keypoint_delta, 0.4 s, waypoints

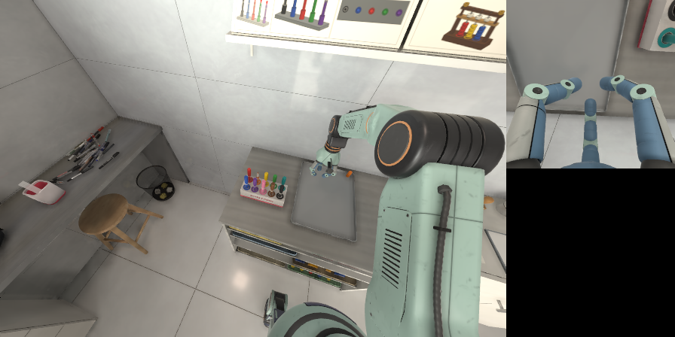R 304 623 455, -2 100 -4, -72 2 69, 29, tips 0 -22 146, 20 11 146, -20 11 146. Base. Camera 787, 0 79 61, 100 0 0

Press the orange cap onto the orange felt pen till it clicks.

R635534545494502509517498527t500500500i500500500m500500500 B500500500
